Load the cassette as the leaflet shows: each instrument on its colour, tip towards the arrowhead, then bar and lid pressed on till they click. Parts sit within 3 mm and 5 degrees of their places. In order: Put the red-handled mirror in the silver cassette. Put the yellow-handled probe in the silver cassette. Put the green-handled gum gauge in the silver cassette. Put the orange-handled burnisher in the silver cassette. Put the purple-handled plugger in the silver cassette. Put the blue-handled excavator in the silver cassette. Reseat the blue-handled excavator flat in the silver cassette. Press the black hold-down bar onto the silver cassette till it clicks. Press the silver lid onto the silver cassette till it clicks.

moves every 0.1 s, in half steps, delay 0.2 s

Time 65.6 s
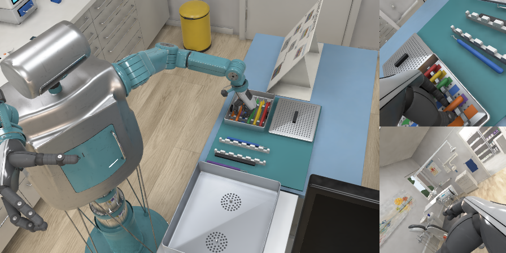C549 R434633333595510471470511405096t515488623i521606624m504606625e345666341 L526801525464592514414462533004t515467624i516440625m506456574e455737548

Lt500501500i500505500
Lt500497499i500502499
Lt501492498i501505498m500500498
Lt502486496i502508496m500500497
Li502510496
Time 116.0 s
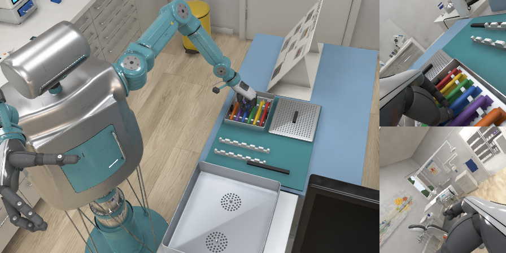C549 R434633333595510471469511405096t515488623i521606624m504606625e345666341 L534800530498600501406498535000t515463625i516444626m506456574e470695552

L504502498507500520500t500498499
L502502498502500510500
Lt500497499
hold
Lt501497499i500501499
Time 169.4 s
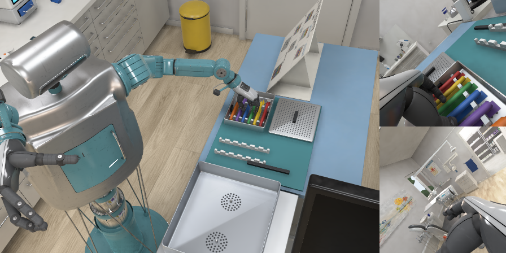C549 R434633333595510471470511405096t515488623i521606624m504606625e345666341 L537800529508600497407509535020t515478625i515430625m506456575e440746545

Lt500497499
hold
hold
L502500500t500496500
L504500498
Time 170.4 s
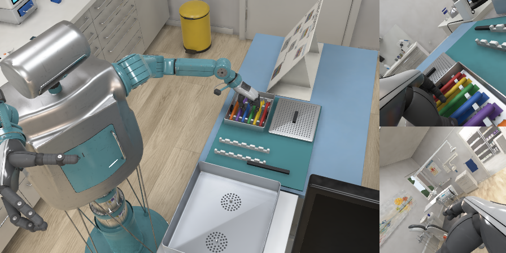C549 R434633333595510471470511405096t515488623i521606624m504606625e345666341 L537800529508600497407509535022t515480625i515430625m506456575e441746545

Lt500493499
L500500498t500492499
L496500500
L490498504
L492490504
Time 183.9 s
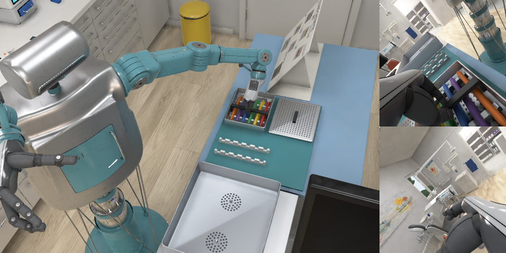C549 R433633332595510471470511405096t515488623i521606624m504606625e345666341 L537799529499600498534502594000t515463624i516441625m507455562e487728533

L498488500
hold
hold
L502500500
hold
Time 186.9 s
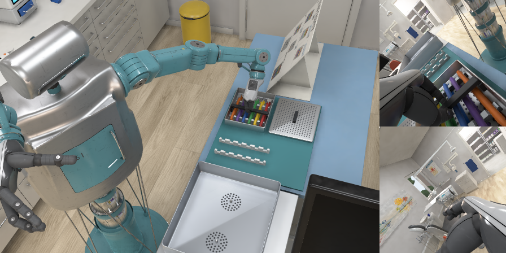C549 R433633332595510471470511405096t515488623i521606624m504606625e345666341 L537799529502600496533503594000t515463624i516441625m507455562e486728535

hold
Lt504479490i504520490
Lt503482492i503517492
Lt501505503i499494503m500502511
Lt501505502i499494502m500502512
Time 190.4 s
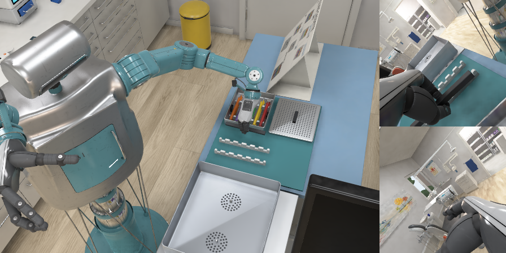C549 R434633333595511471470511405096t515488623i521606624m504606625e345666341 L529797496505599491536507593000t514456623i517447624m507455562e474733542

L500524500t502489496i501511496m500500501
L500514500t501494498i501507498
Lt500499500i500501500m500501500
Lt500501500i501500500m500500499
Lt500501500i500499500
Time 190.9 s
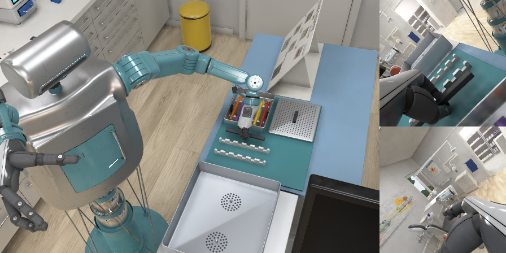C549 R434633333595510471470511405096t515488623i521606624m504606625e345666341 L529804496505599491536507593000t514456623i516446625m507454563e475736539

Lt500502499i500499499
Lt501503500m500500501
Lt501505501i500499500m500502504
Lt501505501m500502507
Lt501507501i500497501
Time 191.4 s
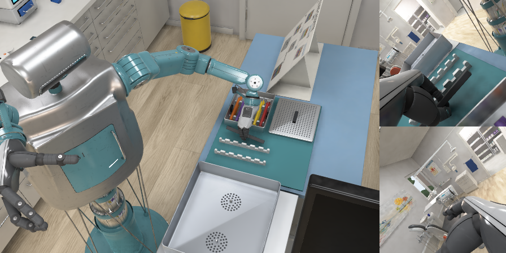C549 R434633333595510471470511405096t515488623i521606624m504606625e345666341 L529804496505599491536507593000t514459623i516444624m507455562e475736539

Lt501507501m500500504
L500502502t500507501i499498500
Lt500506501m500500501
Lt500508501i499497500m499500502
Lt501509501
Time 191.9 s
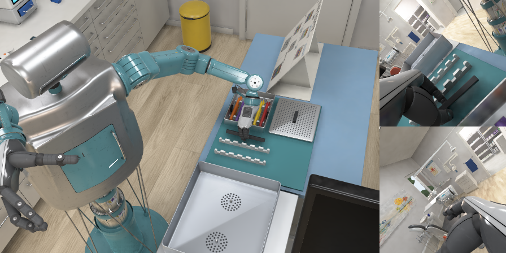C549 R434633333595510471470511405096t515488623i521606624m504606625e345666341 L529804496505599491536507593001t515464623i516441625m507456569e475736539

Lt501512501i500495500m499500502
Lt501512501m500500502
Lt501511501m500500502
Li499498500m500500502
L500502502m500500502
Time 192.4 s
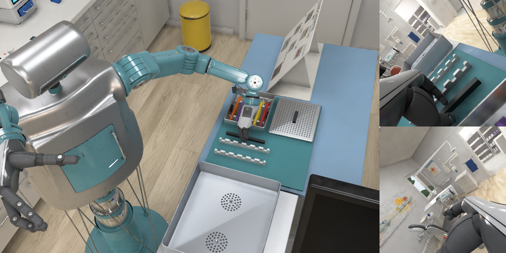C549 R434633333595510471470511405096t515488623i521606624m504606625e345666341 L529804496505599491536507593011t515472624i516436625m506456572e475736539

L500498502
L500488502t500505502
L500474500t500501501
L500460500t499495500e497478514
L500446500t499493499
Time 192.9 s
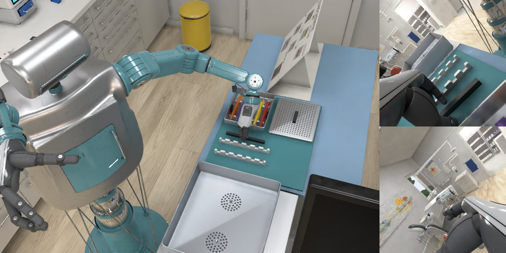C549 R434633333595510471470511405096t515488623i521606624m504606625e345666341 L529802496505599491536507593019t516479625i515435625m506456574e475736540

L500448500
L500472500
Lt500498500
L500500500
hold
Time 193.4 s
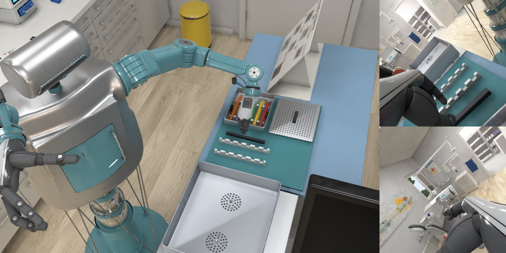C549 R434633333595510471470511405096t515488623i521606624m504606625e345666341 L529792496505599491536507593012t515473624i515435625m506456574e474731543

L500500498500492502500t500505500i500494500
L500502496500476504500t500506500
L498504496500460504500
L498506496500448504500
L498506494500440506500e453508520
L498508492500436506500
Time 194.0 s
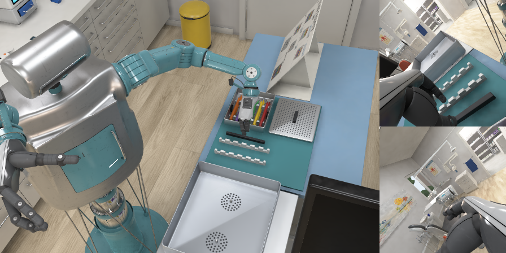C549 R434633333595510471470511405096t515488623i521606624m504606625e345666341 L529792496504600492520507598019t515477624i515429625m506456574e470733544

L498508492500434506500
L498506492502434506500
L498506492502434504500e454520504
L498508492502434504500e456528498
L500506492502436504500e464528494
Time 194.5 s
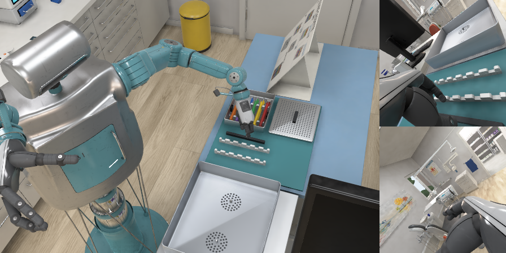C549 R434633333595510471470511405096t515488623i521606624m504606625e345666341 L529794494502600496462505592020t515478624i515429625m506456574e458734549

L498506492502442504500
L498506494500450502500
L500504496502458502500
L500502496502464502500
L500502496502470500500
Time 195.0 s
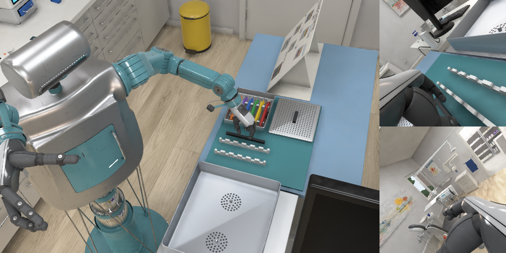C549 R434633333595510471470511405096t515488623i521606624m504606625e345666341 L528796492501600498419502559020t515478624i515429625m506456574e448742547

L500508498502478500500
L500522500500488500500
L500532502
L500532504
L500524502
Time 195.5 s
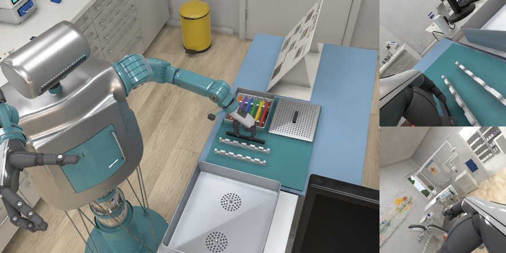C549 R434633333595510471470511405096t515488623i521606624m504606625e345666341 L528798492500600499407501537020t515478624i515429625m506456574e445750542

L502514502
L502506504
L502502506
L502496506
L502492508
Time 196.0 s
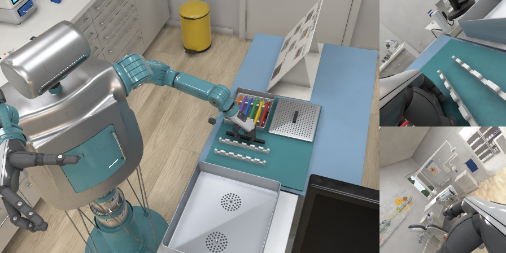C549 R434633333595510471470511405096t515488623i521606624m504606625e345666341 L528803492500600499407501537020t515478624i515429625m506456574e445751541

L504492508
L504494510
L502496510
L502496508
L504498508
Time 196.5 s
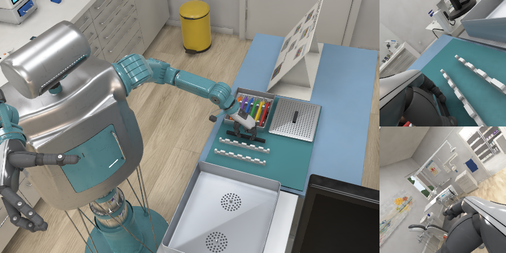C549 R434633333595510471470511405096t515488623i521606624m504606625e345666341 L529802494501600499407501537020t515478624i515429625m506456574e445750542

L504498508
L502494508
L502484506
L500480502
L500488500
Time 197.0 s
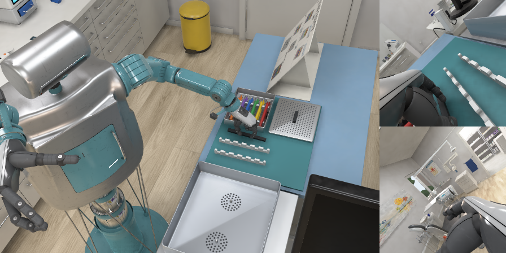C549 R434633333595510471470511405096t515488623i521606624m504606625e345666341 L530801497501600499407501537020t515478624i515429625m506456574e445748543

L500496502
hold
hold
L505482530
L513468559
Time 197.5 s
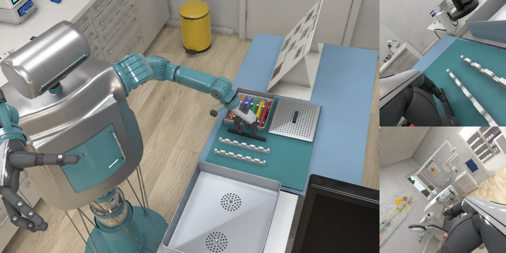C549 R434633333595510471470511405096t515488623i521606624m504606625e345666341 L530798497501600499407501537020t515478624i515429625m506456574e445747544

L518470583500498500500
L521482593
L521490591502498500500e497478514
L518494579502496500500e496502500
L513498565e498508496
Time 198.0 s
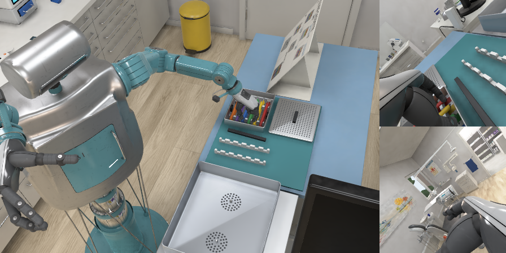C549 R434633333595510471470511405096t515488623i521606624m504606625e345666341 L534793513500600499407501537020t515478624i515429625m506456574e444740549

L510500550
L505500530500500500500
hold
hold
hold
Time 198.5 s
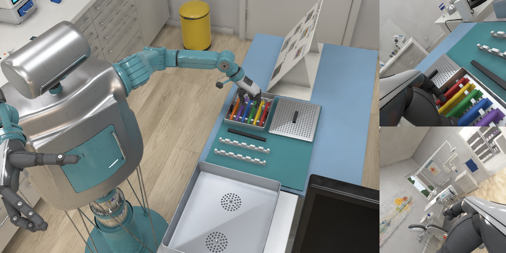C549 R434633333595510471470511405096t515488623i521606624m504606625e345666341 L537792529500600500406500535020t515478624i515429625m506456574e444740549

L498518500
L498534500
L500536500
L500528500
L500522500
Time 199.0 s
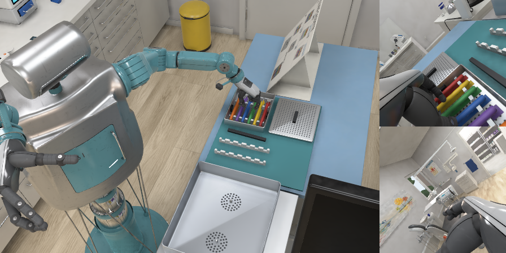C549 R434633333595510471470511405096t515488623i521606624m504606625e345666341 L537795529500600500406500535020t515478624i515429625m506456574e444741548

L500514500
L500508500
hold
hold
Lt500496500i500502500
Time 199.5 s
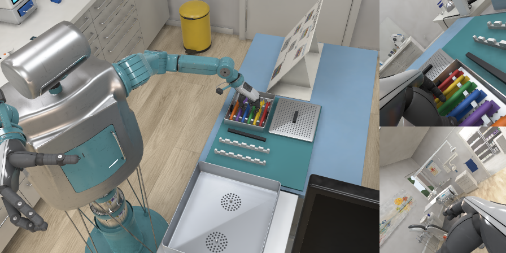C549 R434633333595510471470511405096t515488623i521606624m504606625e345666341 L537801529500600500406500535020t515478624i515429625m506456574e444743547

Lt500494500i500504500
Lt500499500
Li500504500
Lt500495499i500502500
L500502500t501491498i501505499m500500497
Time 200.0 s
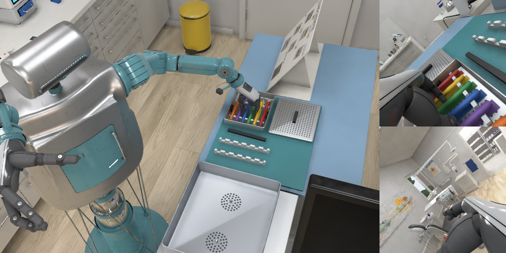C549 R434633333595510471470511405096t515488623i521606624m504606625e345666341 L537801529500600500406500535018t515477625i515431625m506456574e444743547

hold
Lt501491499i501506499m500500497
Lm500500497
Lm500500497
Lm500500497
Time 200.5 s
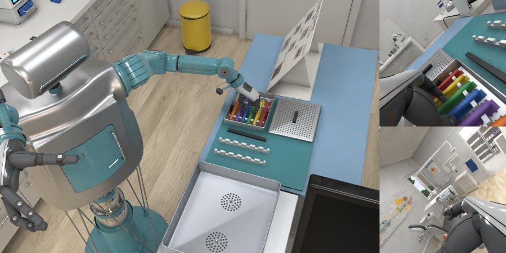C549 R434633333595510471470511405096t515488623i521606624m504606625e345666341 L537801529500600500406500535017t515475625i516431625m506456571e444743547

Lm500500497
Lm500500497
Lm500500497
Lm500499498
hold
hold
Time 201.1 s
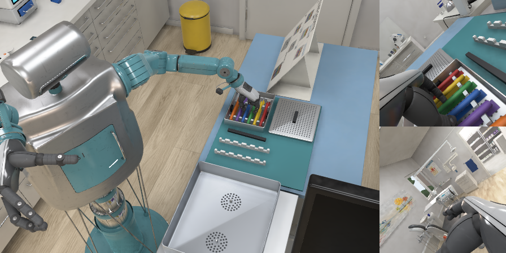C549 R434633333595510471470511405096t515488623i521606624m504606625e345666341 L537801529500600500406500535017t515475625i516431626m506456565e444743547

hold
hold
Lt501492498
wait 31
L500500500
L500498500
hold
L500498500t501493499
L500496500
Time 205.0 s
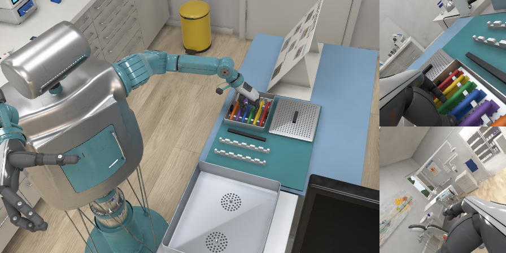C549 R434633333595510471470511405096t515488623i521606624m504606625e345666341 L537800529500600500406500535017t515475624i516431626m506455565e444743547

Li500506498
L500498500t501494499i500506498
L502498500t501494499i500505499
L502498500t500494499
L500496500
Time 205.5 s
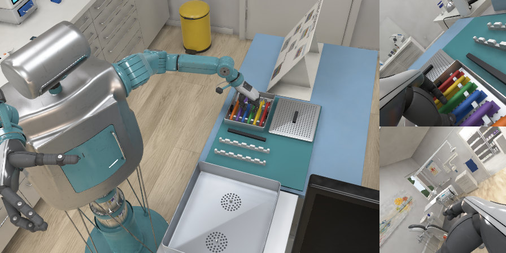C549 R434633333595510471470511405096t515488623i521606624m504606625e345666341 L536799529500600500406500535011t516472624i516435624m506455565e444742547

L500494500t499496499i500502500
L500490500t499505501i499497501m500501509
L500484500t499506501
L500480500
L500476500
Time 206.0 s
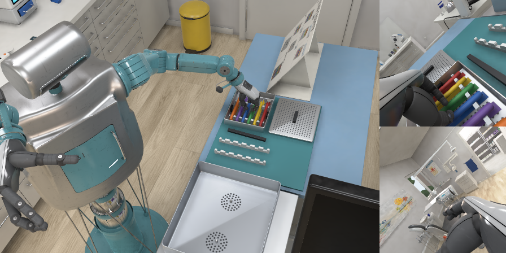C549 R434633333595510471470511405096t515488623i521606624m504606625e345666341 L537798529500600500406500535005t515466623i516438624m506456566e444742548

L500476500m500500501
L500486500
L500496500
hold
hold
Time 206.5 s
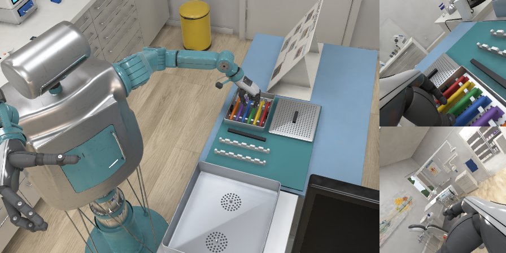C549 R434633333595510471470511405096t515488623i521606624m504606625e345666341 L536793529500600500406501535011t515472624i515435625m507457574e444740549

L497488488500518500500t500498500i500502500
L495478476500538500500t501496499i501503499
L494478466502554500500t500498500i500501500
L494486460502562500500t500498500i500502500
L492490456502568500500t501495499i501505499m500500497
L492494454502570500500t500500501i500500501m500500501
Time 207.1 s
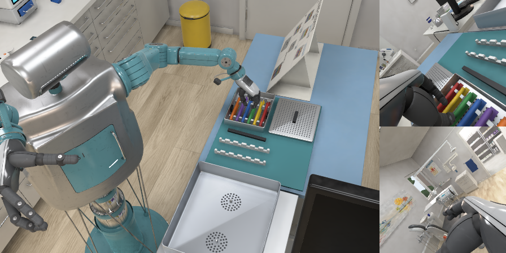C549 R434633333595510471470511405096t515488623i521606624m504606625e345666341 L536789525501600500418500557008t515469624i516437625m507457574e447737550

L492498454502572500500
L492502454502572502500t500503501i499497501
L490504456502570502500
L490506456502568502500
L492508460502562502500
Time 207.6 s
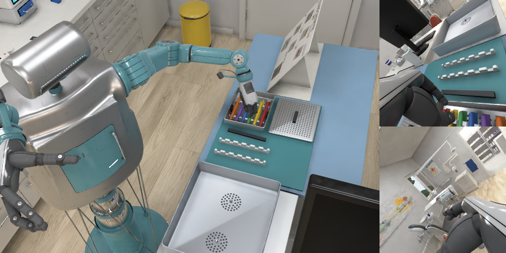C549 R434633333595510471470511405096t515488623i521606624m504606625e345666341 L533788513501600502469498595008t515469625i515437626m507457574e459734549

L494512464500556502500
L495516470500546500500
L495518476502538500500e537484484
L495522482502530502500e531488484
L497526486500522500500
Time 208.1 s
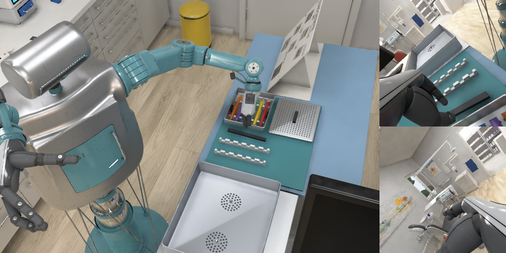C549 R434633333595511471469511405096t515488623i521606624m504606625e345666341 L531791503502600502524497597008t515470625i515437626m507457575e473732543

L500518492500512500500
hold
L500500500
hold
L500504500
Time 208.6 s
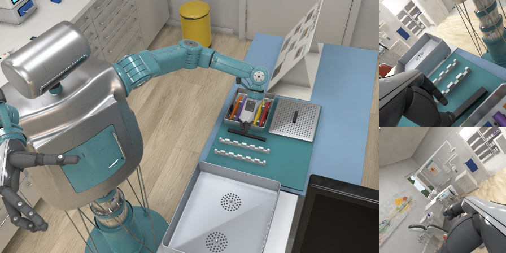C549 R434633333595511471470511405096t515488623i521606624m504606625e345666341 L531795500502600503540497592008t515470625i515437626m507457575e478730540

L498516500502500500500
L498530500
L498534500502500498500
L500530500
L500522500
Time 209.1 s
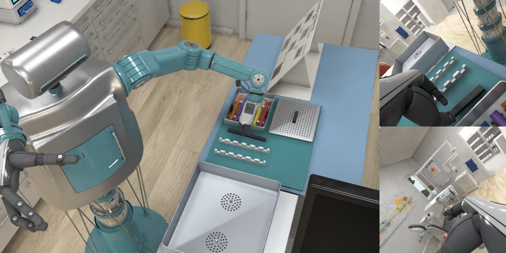C549 R434633333595510471470511405096t515488623i521606624m504606625e345666341 L530800500502600504540496592008t515470625i515437626m507457575e478732539

L500518500
hold
hold
Lt499497500i500503500
Lt500495500i501505500
Lt500495500
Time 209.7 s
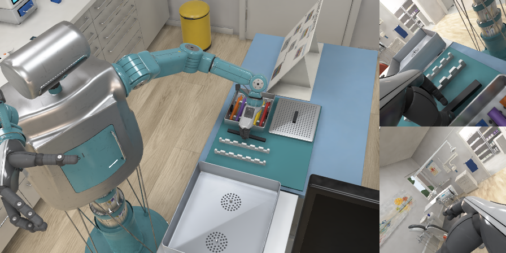C549 R434633333595510471470511405096t515488623i521606624m504606625e345666341 L530804499503600504540495591007t515468624i515437625m507457575e479734538

Lt500495500i501507500
Lt500499500i500505499
Lt500492497i501511496m500500499
Lt502484494i503518493m500500497
Lt502479491i504522490
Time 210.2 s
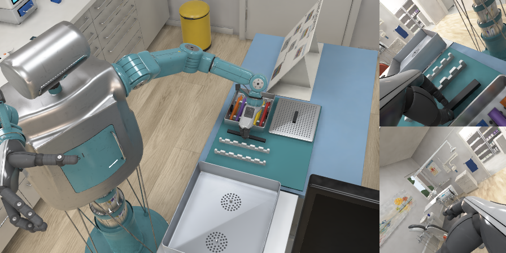C549 R434633333595510471470511405096t515488623i521606624m504606625e345666341 L530803499503600504540495592003t515465625i515439627m507457575e479734538

Lt502480492i504522491m500500497
Lm500500497
Lm500500497
Lm500500497
hold
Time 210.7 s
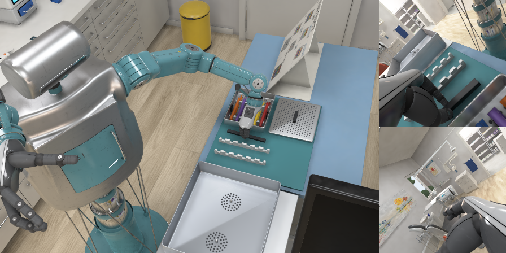C549 R434633333595510471470511405096t515488623i521606624m504606625e345666341 L530804499503600504540495592000t515463624i516440626m507456570e479734538

Lm500500497
L500500502
L498494500
L498480498m500500497
L498466498
L500450498
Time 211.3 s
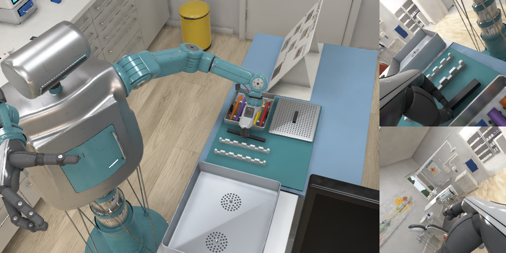C549 R434633333595510471470511405096t515488623i521606624m504606625e345666341 L530803499503600504540495591000t515463624i516440626m507456566e478733538

L500442498m500499498
L500460500
hold
hold
hold
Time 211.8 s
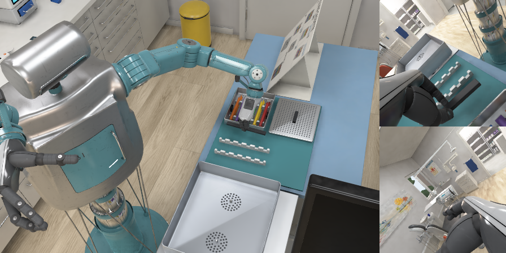C549 R434633333595510471470511405096t515488623i521606624m504606625e345666341 L530792499503600505540495591000t515463624i516440626m507455563e477730541

L508498532498498500500e500492504
L513498567496496502500
L516500589496496502500
L519500591496496500500
L518502583498496500500
L516502571498496500500
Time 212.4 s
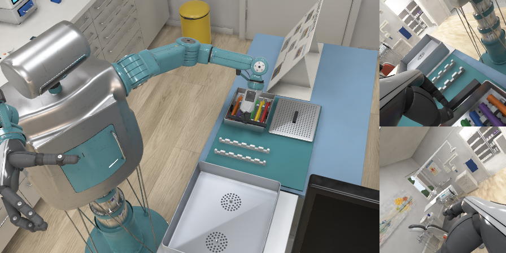C549 R434633333595510471470511405096t515488623i521606624m504606625e345666341 L532791511501600502538498592000t515463624i516440626m507455563e477729542

L511506558498496500500
L510508544
L507504526
hold
hold
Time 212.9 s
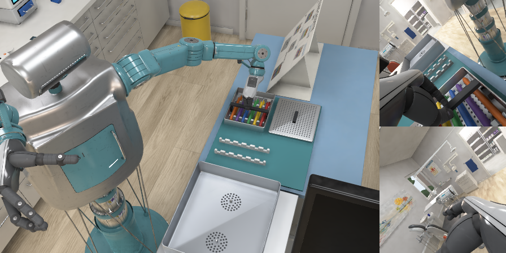C549 R434633333595510471470511405096t515488623i521606624m504606625e345666341 L536792528501600499535501594000t515463624i516440626m507455563e481727539

hold
L500506500500498500500
L500510500
L500510500
L500510500
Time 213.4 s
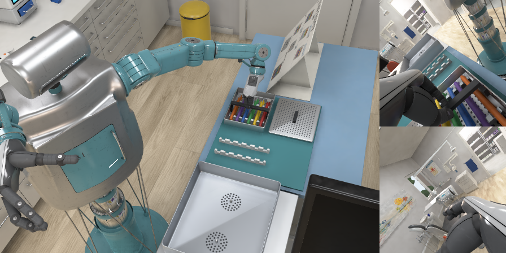C549 R434633333595510471470511405096t515488623i521606624m504606625e345666341 L536793530501600499534500594000t515463624i516440626m507455563e482727539

L500510500
L500510500
L500510500
L500508500
L500506500
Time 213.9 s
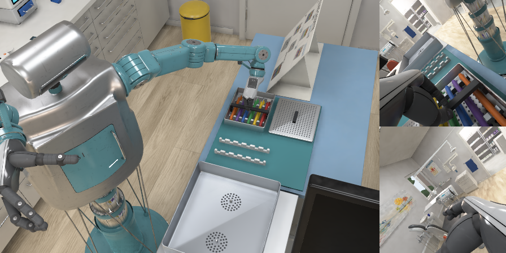C549 R434633333595510471470511405096t515488623i521606624m504606625e345666341 L536796530501600499534500594000t515463624i516440626m507455563e482728538

L500506500
hold
hold
hold
Lt504472487i506530486
